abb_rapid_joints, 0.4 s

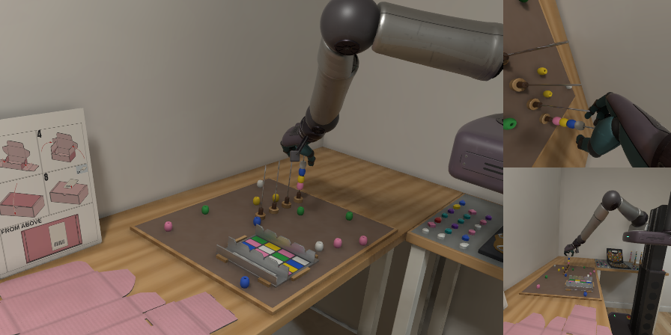R joints -41 84 -50 95 7 -11 15, 618 -87 138, 5 -65 -76, 100 8 0, 20, tips 15 22 124, 16 72 125, 6 43 74, -10 41 66, -22 39 59. Torso joints 882. Base. Camera -160 971 593, 63 -69 -35, -71 -69 9
MoveAbsJ [-41.2,84.1,-49.9,94.6,7.3,-11.1,15.2], vmax, fine, tool0;
g_MoveTo 20.4;
Set_thumb [15.0,22.2,123.9];
Set_index [15.5,71.9,125.2];
Set_middle [6.3,43.3,73.9];
Set_ring [-9.8,40.5,66.3];
Set_little [-21.7,39.2,59.4];
Set_torso [881.9];
Set_base [0.0,0.0,0.0];

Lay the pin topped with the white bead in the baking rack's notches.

MoveAbsJ [-53.4,105.4,-61.0,90.2,18.8,-7.0,18.0], vmax, fine, tool0;
g_MoveTo 20.1;
Set_thumb [15.1,22.2,123.9];
Set_index [15.5,72.5,125.3];
Set_middle [6.2,43.4,74.1];
Set_ring [-9.8,40.5,66.4];
Set_little [-21.5,39.2,59.5];
Set_base [-0.1,0.0,0.0];
